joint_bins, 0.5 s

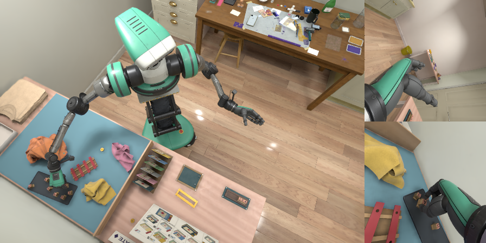R joints -5 66 12 54 101 -37 -56, 411 -732 68, 17 -18 -97, 98 -3 18, 4, tips 15 32 124, 16 59 125, 6 44 65, -9 41 57, -21 41 52. L joints -16 36 17 130 153 51 -11, 483 451 329, 98 -2 18, -6 -96 27, 96, tips 15 12 123, 21 -106 124, 4 -106 125, -13 -107 122, -28 -104 102. Torso joints 312. Base. Camera 793 -78 1390, -39 12 -91, 32 95 -1

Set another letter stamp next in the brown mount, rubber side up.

71 130 186 172 138 97 111 0 128 128 128 128 128 128 128 129 128 128 130 127 128 129 128 128 128 128 128 128 128 128 255 128 128 128 128 128 128 128 128 128 128 128 128 128 128 128 128 128 128 128
